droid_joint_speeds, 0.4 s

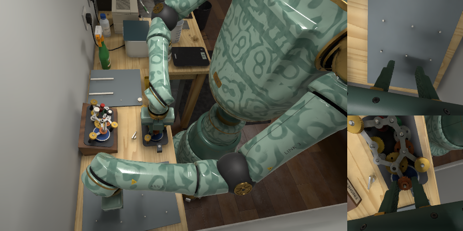R joints 57 1 -95 77 83 -92 27, 358 53 73, 1 1 -100, -99 15 -1, 25. L joints 37 16 -23 66 64 -116 48, 516 260 98, 0 0 -100, 8 100 0, 40. Torso joints 462. Base. Camera 449 394 731, -22 -50 -84, -97 23 12

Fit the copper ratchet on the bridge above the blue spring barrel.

[-0.01, -0.01, 0.00, -0.02, -0.01, 0.02, -0.02, 0.87, 0.00, 0.00, 0.00, 0.00, 0.00, 0.00, 0.00, 0.63, 0.000, 0.000, 0.000, 0.000]
